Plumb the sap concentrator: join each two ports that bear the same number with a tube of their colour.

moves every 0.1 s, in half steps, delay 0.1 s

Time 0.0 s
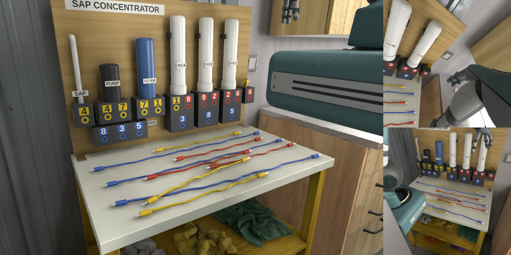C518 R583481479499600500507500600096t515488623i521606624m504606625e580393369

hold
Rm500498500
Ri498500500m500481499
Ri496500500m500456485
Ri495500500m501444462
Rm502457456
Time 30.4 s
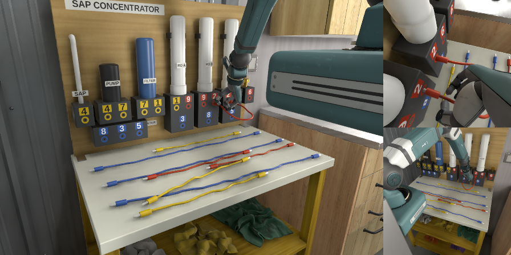C518 R531565511433571521573559534007t517531606i518563608m507543571e559446430

hold
R498498501500502500500i501495500
Ri500494500m500500501
R499498503500500500500t500501500i500495500
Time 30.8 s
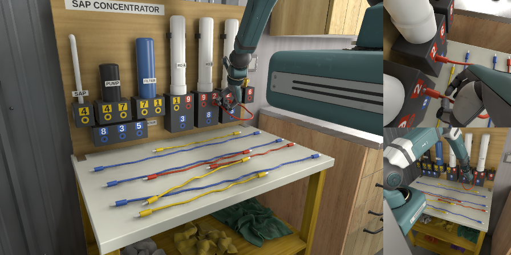C518 R531565511433571521573559533000t518536606i519558608m506544574e559446430

R497500503t500501500i501494499
R498500505t500499499i500498498
R496500506t500503498i501495497m500500498
R495500509500498500500t501507496i502492495m500500497
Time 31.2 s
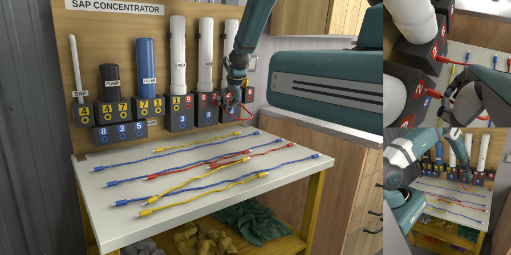C518 R530565511433571521573559533000t517536605i519553607m506543574e559447430

R494500511t501509496i502490495m500500497
R492496517m500500497
R489496520t501509496m500500497
R486496523m500500497
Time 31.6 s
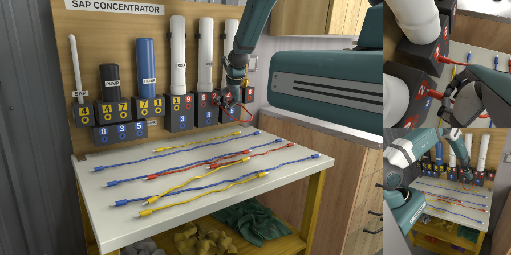C518 R530565512433572520573559534000t517537605i519553607m506544570e559448430

R486496528m500500497
R483494531503498501500m500500497
Rm500500497
R487498521m500500497
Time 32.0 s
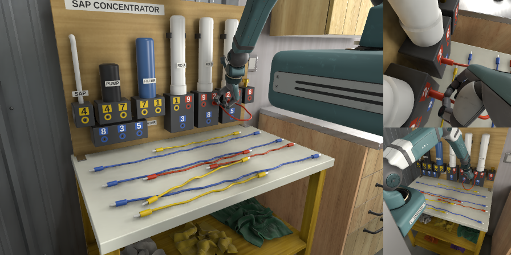C518 R529565514433571520573559534000t517537605i519553607m506544566e559449431

R492500512m500500497
R495502504m500501498
R499502498500500500500
R502500495m500501499
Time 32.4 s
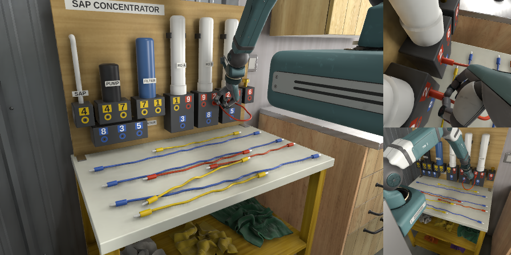C518 R529565513433571521573559534000t517537605i519553607m506544563e559448430

hold
R499502498
hold
hold
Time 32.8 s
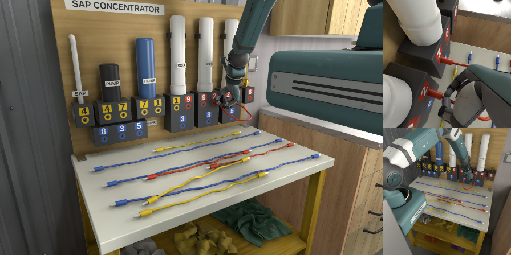C518 R530565513433571521573559534000t517537606i519553608m506545563e559448430

Rt502509495i502490494
hold
hold
Rt502506497i501495496m500500503
R499500498t501499499i499504499m500499506
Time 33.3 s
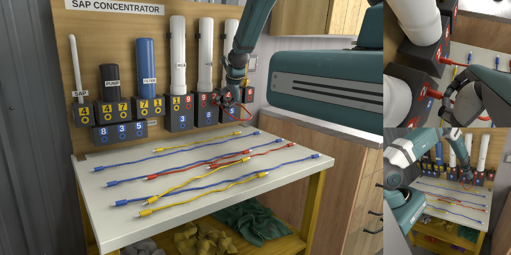C518 R530565513433571521573559534000t517537605i519553607m506545564e559448430

R504494498500500500500t501494501i499510500m500499510
R512488497t501493502i499510501m500499509
R524476490502500499500t500494502i499508501
R531464480503496497500i499503500
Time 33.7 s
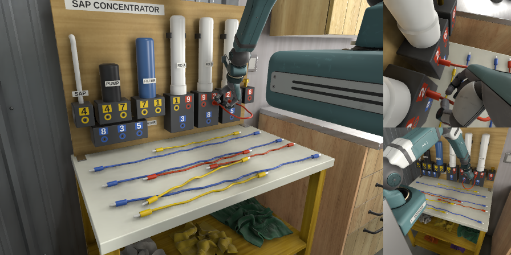C518 R532562512433571521573558534007t518531607i518563608m506543573e560444429

R529456462503484492500
R519456448506474489500
R494468450508468488500
R469484457509466490500
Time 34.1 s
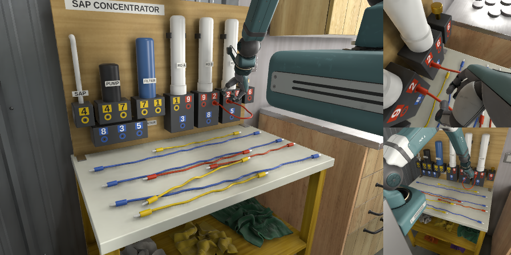C518 R535554501436576512569550552008t518530607i518564607m506543574e563433424

R452494464507466491500
R448496470507466491500
R447498472507466491500
R445498473507466491500
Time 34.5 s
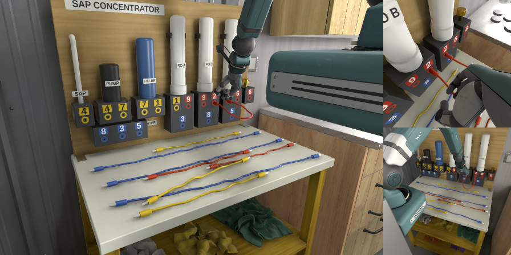C518 R524553494440580501557542570008t518530607i518564607m506543574e558430421

R446500475507466491500
R446502475507468491500
R444502476507468491500
R444502476509466492500
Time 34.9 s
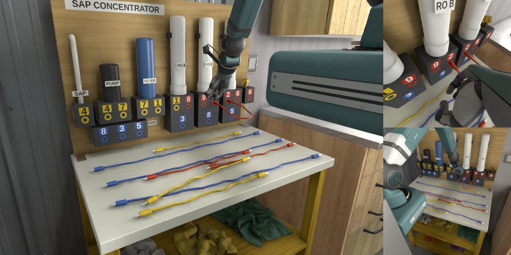C518 R515553489446584492543535583008t518530607i518564607m506543574e553430419

R444506476509466492500
R445508478509468490500
R446510480509468492500
R445516478509466492500
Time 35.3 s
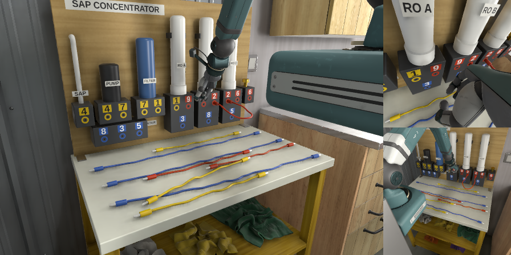C518 R504555484455588486523526594008t518530607i518564607m506543574e547431417

R445520478509466492500
R447522481511468491500
R449530482511468491500
R452538484511468491500
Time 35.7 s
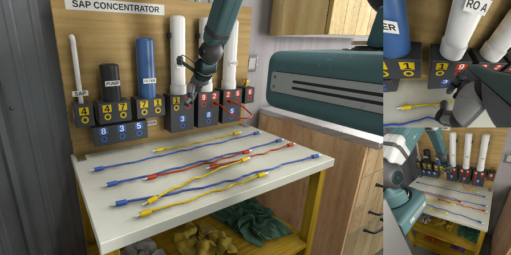C518 R493561480465592483500518598008t518530607i518564607m506543574e541436417

R457544486511468491500
R460550489513468490500
R466556491513468490500
R468560492513470490500
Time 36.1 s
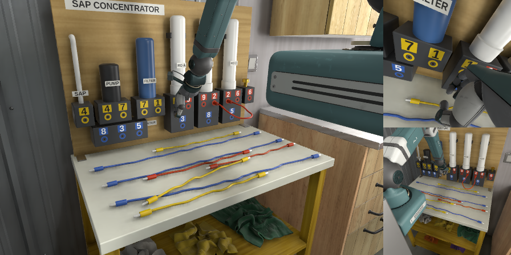C518 R485572478477596485478510597008t518530607i518564607m506543574e534446418

R470564495515470489500
R474564496515470489500
R479556496513474490500
R482544499510480493500
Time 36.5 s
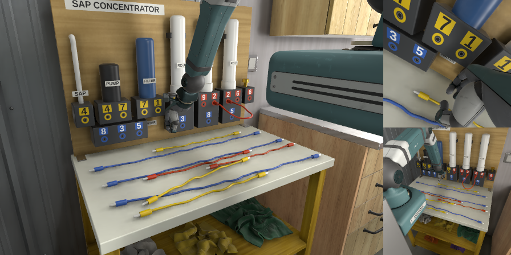C518 R480585477488599491458503591008t518530607i518564607m506543574e530458419

R487530499509486496500
R493520499506490498500
R497510497
hold
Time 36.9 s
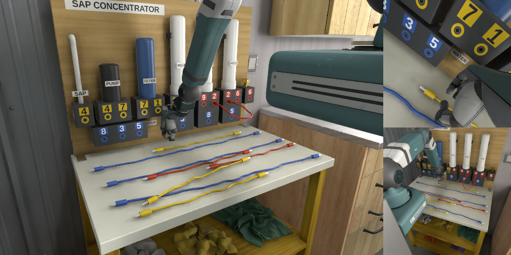C518 R478590477491599495451500587008t518530607i518564607m506543574e528463419

hold
R500500500500500500500
R498502501
R493510503499502503500
R485522506499504503500
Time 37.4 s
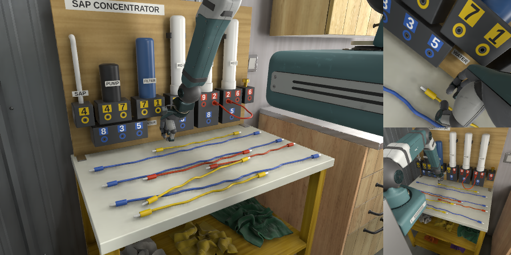C518 R477591477490599494452500588008t518530607i518564607m506543574e528464419

R480534509498504505500
R475540508498506505500
R478540505496506506500
R486534502498506505500
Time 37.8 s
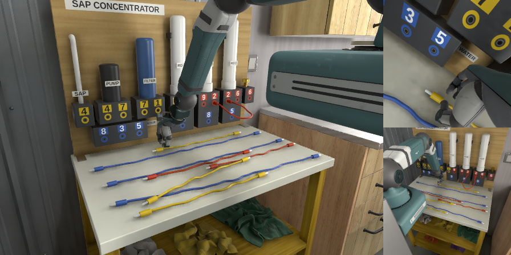C518 R472599479487599493455500589008t518530607i518564607m506543574e526474419

R491526499500504504500
R495518498
hold
hold
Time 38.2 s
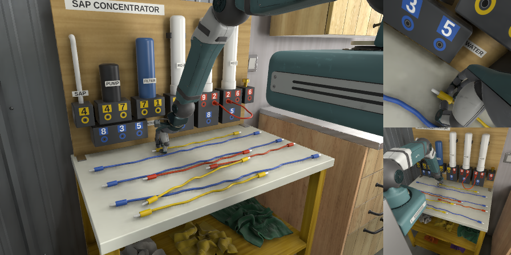C518 R471603478485599493456500590008t518531607i518564607m506543574e526479419

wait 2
R500502500498502501500t500505500i500495501
hold
R500500500i501495500
Rt500500499i500499500
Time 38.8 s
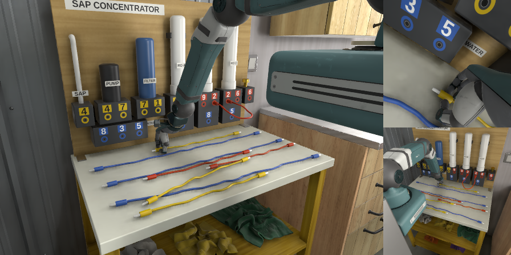C518 R471603478484598492457500590003t518534607i518560609m506543574e526479419

R502502499497506503500i500497498
R501502497495512509500t501502497i501496497m500500497
R501502497492520512500t501504498i501494497
R502500499489524515500i501496498m500500497
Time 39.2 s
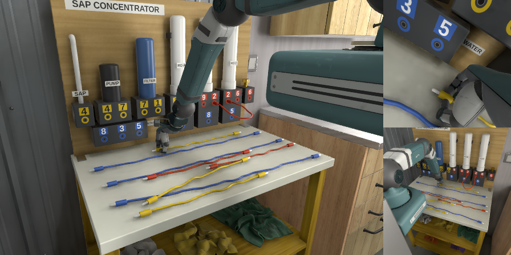C518 R471603478480597491463501593003t518534605i518559607m506543573e526479419

R504500498490526517500t500505499i501495499m500500497
R503500497493524520500t500505498m500500497
R503500497496524521500m500500497
R503502497497524523500t501506498i501494498m500500497
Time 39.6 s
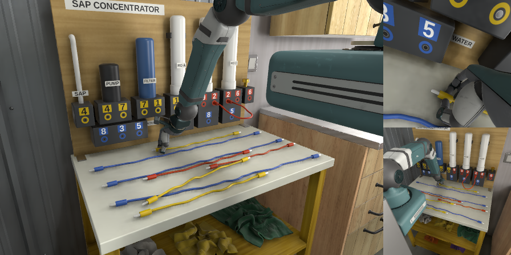C518 R470603477465593490480503598002t517534606i519558608m506544569e526479419

R505502496497524523500
R504502494498522525500t501505498m500500497
R502504495498520527500
R501504497500520526500
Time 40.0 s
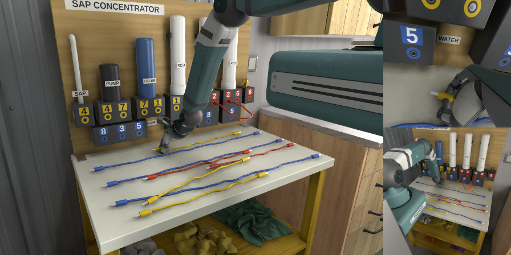C518 R470602477445583496498503600002t517534606i519558608m506544565e526480420

R502502499500516522500i500494497m500501498
R500502500501512517500
R500502500500506511500
hold
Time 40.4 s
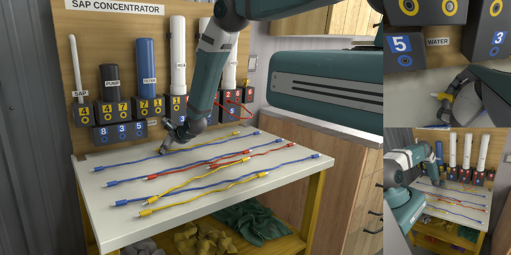C518 R470602477435576502507503600002t517534606i518558608m506544563e527483419

hold
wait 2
Rt501507497i501493497
R500500500498500501500t502513494i502489494m500500501
R500488500496502502500t502517491i503485491
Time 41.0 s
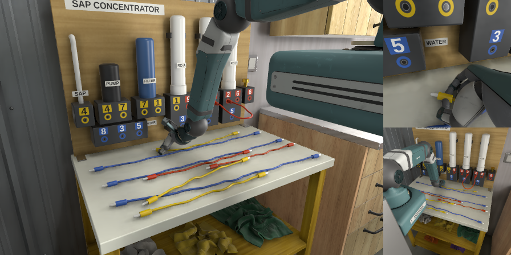C518 R470602477434575502508504600002t518535606i518558608m506545564e527483419

R499472498494504502500m500501500
R499456498489508505500i503484490
R497444499482514510500t503517490
R497436499477520512500m500500499
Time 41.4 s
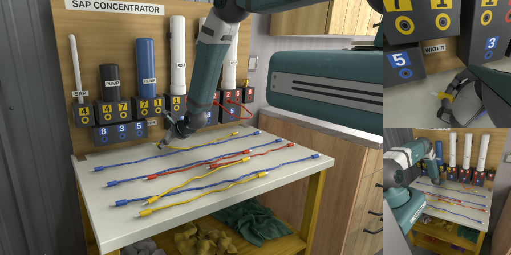C518 R470592476430572500515515598002t518535606i520557608m506545563e526473419

R497432499472522512500i502484490
R497430497472524512500
R496430495472524512500
R494430492473524509500
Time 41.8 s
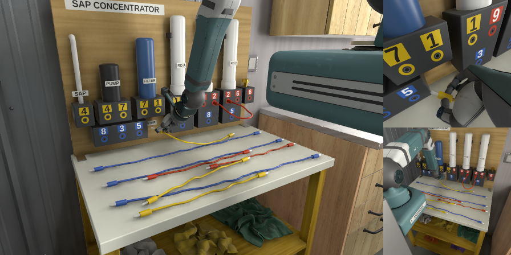C518 R469579476425566499529533590001t518535606i519557608m506545563e527458417

R491428489473524509500
R484428483473524509500
R478432473473524509500
R466444456471524508500
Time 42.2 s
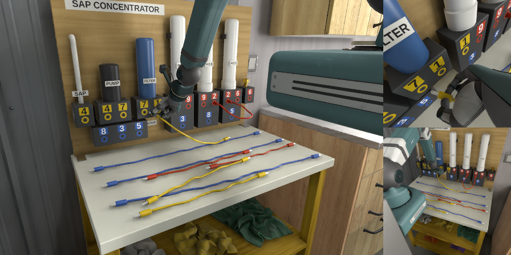C518 R466563472420560501541552575001t518535606i519557608m506545563e528444412

R454460441470522506500
R445480432470522506500
R439496433469522504500
R436514451470524502500
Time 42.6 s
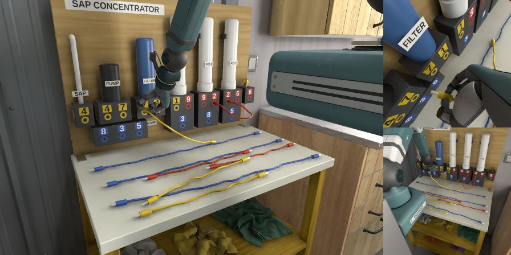C518 R455558459418557502549569553001t518535606i519557608m506545563e523438404

R439528478474526500500
R452530505480524500500
R471524519487522499500
R485516521491516499500
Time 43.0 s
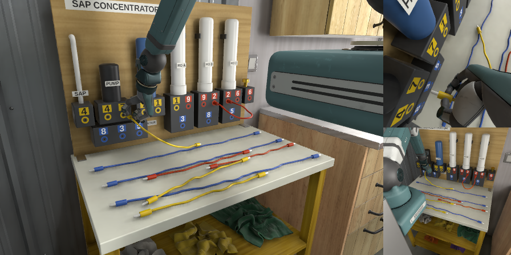C518 R445564458419558508557576532001t518535606i519557608m506545563e517447403

R493510514496510500500
R497506508
R499500503500502500500
hold
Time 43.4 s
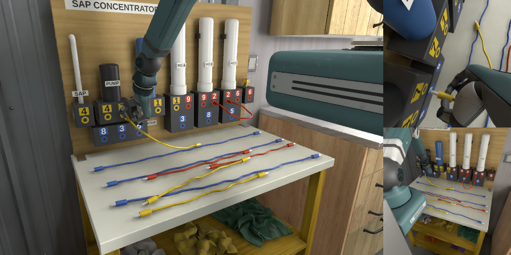C518 R444565460419558510558577527001t518535606i519557608m506545563e517450404

hold
hold
hold
R497502508
R491504515
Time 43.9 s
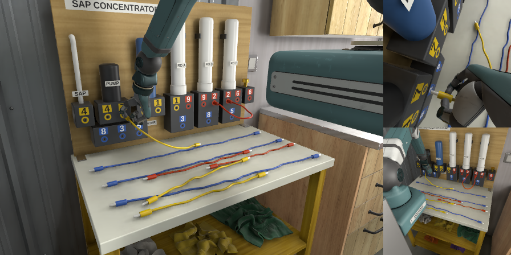C518 R443565461419558510558576528001t518535606i519557608m506545563e517450404

R491504515500502500500
R492500512
R494498511
R494498511
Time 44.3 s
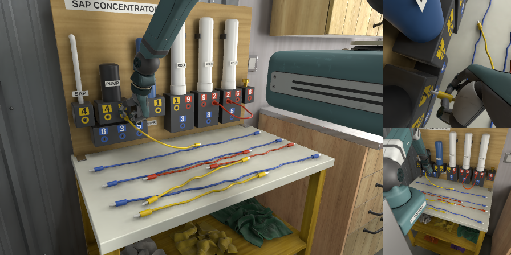C518 R441565464419558511558577527001t518535606i519557608m506545563e516453405

R498496510
R498492510500502500500
R496496510
R494500511
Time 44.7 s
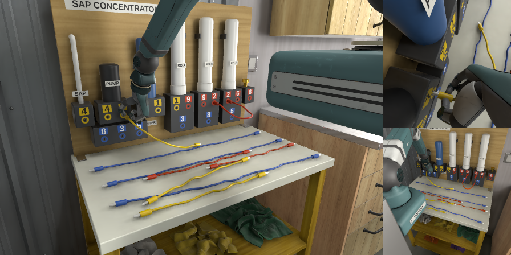C518 R441565465419558511559576526001t517535606i519557608m506545563e517454406

R491500508
R488498507
hold
R494498507
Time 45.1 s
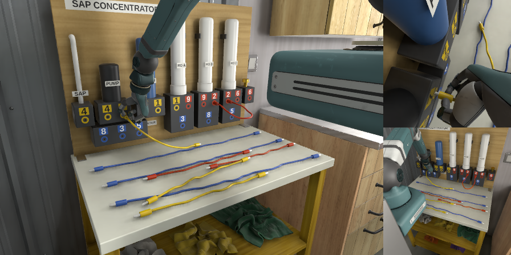C518 R441565466419558511559577526001t517535606i519557608m506545563e516455406

R498496505
hold
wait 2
R499500503t502509496i501492496
R499500498t500499500i500499500
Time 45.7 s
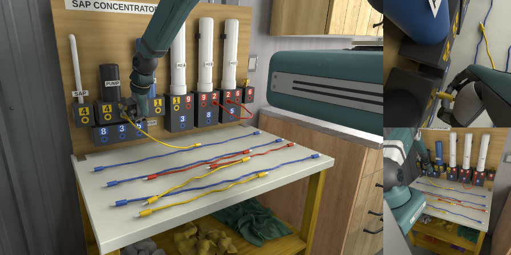C518 R441565466419558511559577526001t517535606i519557608m506545563e516455406

R504500490500498500500t500498500i500502500
R511500480t500496501i500504500
R516500471500498500500
R516500471t500498500
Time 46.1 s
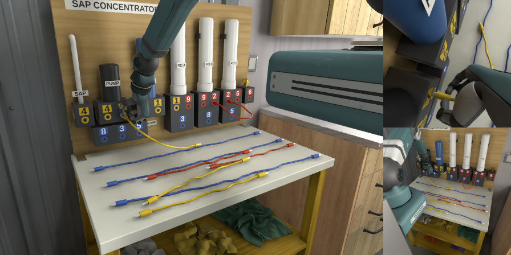C518 R443565462419558511558577527007t517531607i519561608m506545563e517451405

R510500483t500500499i499502500m500499504
Rm500499506
hold
Rm500500506
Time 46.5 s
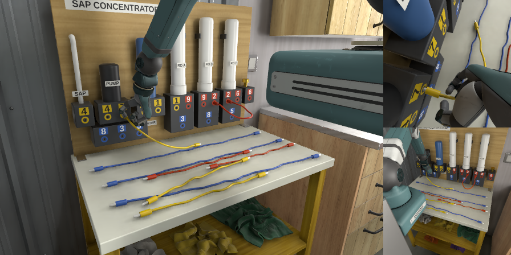C518 R444565460419558510558577527007t517531606i518563608m506544568e517450404

Rt500505500i500495500m500499507
hold
R499498503i500495500m500500503
Ri501495500
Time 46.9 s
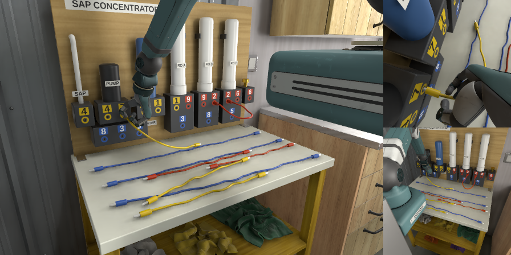C518 R444565460419558510558577527000t517535606i518559608m506543574e517450404

R499500503t500501500i501495500
R497500503t500501500i501494499
R496500506t500496500i500494499
R496498506i500494499
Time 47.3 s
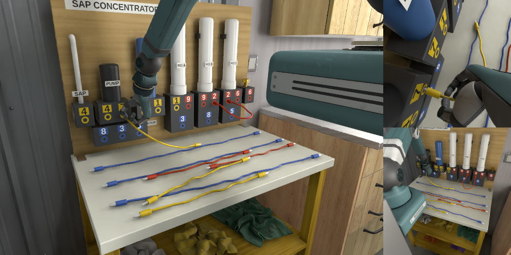C518 R444565460419558510558577527000t517536606i519555609m506544574e517450404

R495498509
R492498512i501495498
R491498515t501503499i501497498
R488496518t501507497i501495496m500500497
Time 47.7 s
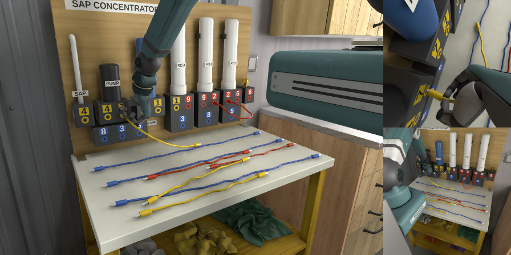C518 R443565462419558510559576527000t517533606i519551608m507544574e517452405

R484494524501502502500t501510495i502491494
R483494527t501510495m500500497
R481492527t501509496m500500497
R482494525m500500497
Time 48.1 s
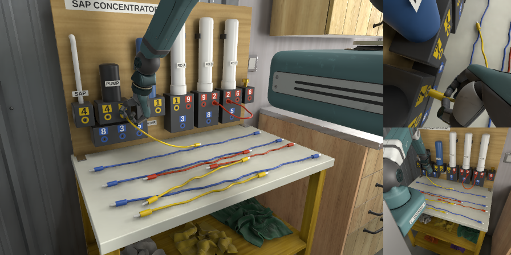C518 R442565463419558511559576527000t517536605i519552607m507544571e517453405

R485494521m500500497
R488496514m500500497
R493498505m500500497
R497498499m500500497
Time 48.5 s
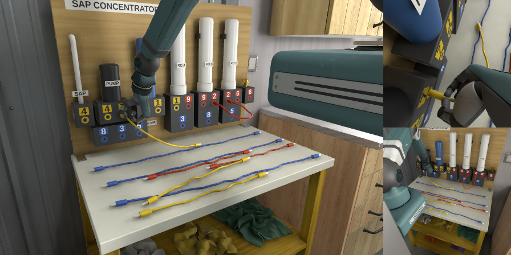C518 R443565463419558511558577527000t517536606i519552607m507544567e517452405

R500498494500498500500m500500497
R500498494i502489494m500500497
Rt501510495m500501498
R498498496t501507497i502492496m500501498
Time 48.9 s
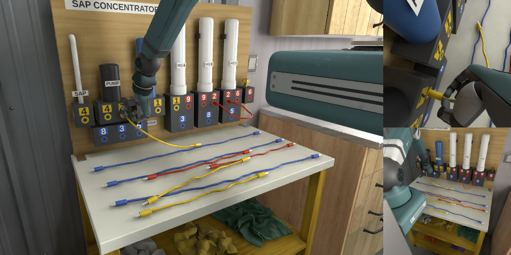C518 R443565463419558511558577527000t517535606i519551608m507544564e517452405

Rt501506497i501493496
R498498496t501507496i502492495
Rt501508496i502491495
Rt501509496i502490494
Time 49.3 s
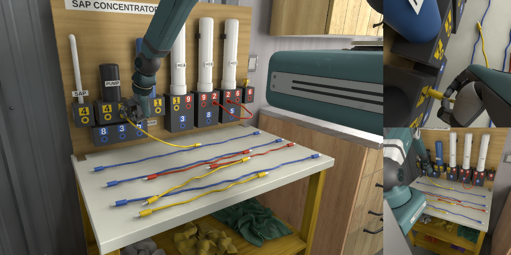C518 R443565463419558511558577527000t517535606i519551608m507545562e517452405

Rt501510495
Rt501508496i502492495m500500501
R502498499t501503498i500500498m500499505
R506496500t500497500i499509500m499499509
R513490499t500495501i498511500m499499510
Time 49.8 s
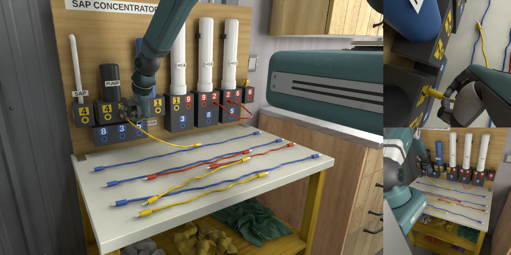C518 R443565463419558511558577527000t518535606i519554608m507544567e517451405

R524484494t500494501i499511500
R533474490502496499500t500497501i499506500
R534468483507486497500t500499500i500501500m500500502
R532468473510474493500
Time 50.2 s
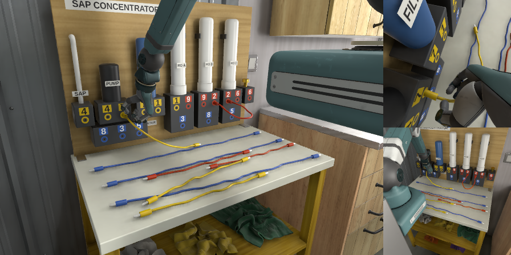C518 R448561461419558509558576530009t517530607i518564608m506543573e520443404

R534472473512468493500
R543476478514468492500
R552482484516468491500
R560486492518468490500
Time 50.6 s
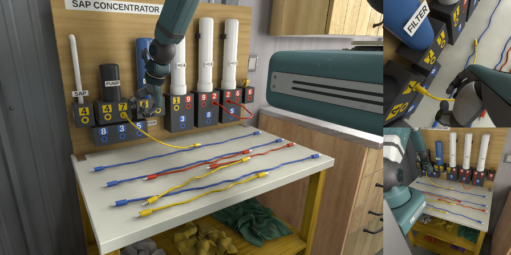C518 R458555455422563496552567553008t517531607i518563608m506543574e525434402

R564492497518468490500
R566496502517470489500
R566498507517470489500
R567498509519470488500
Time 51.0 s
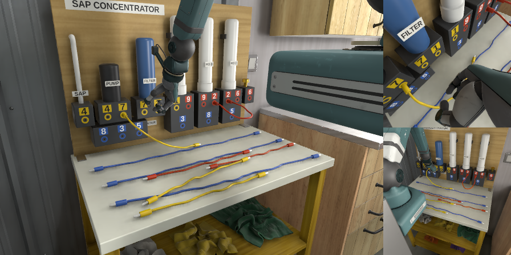C518 R472554455430570487542555572008t517531607i518563608m506543574e531428404

R567500511518470486500
R568502512518472486500
R568506512518472486500
R568508512517472484500
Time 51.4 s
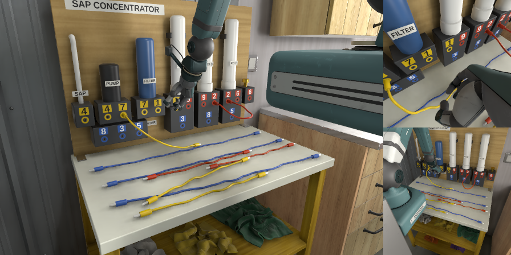C518 R487554457440579484529540587008t517531607i518563608m506543574e538425406

R566514511517472484500
R564520512517472484500
R559526512516472482500
R555532512516472482500
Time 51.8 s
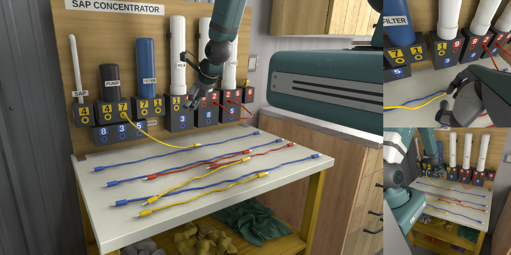C518 R500558459452586483516527595008t517531607i518563608m506543574e543426410

R548538510516472482500
R541544509516472482500
R534548508516472482500
R528550505515472483500
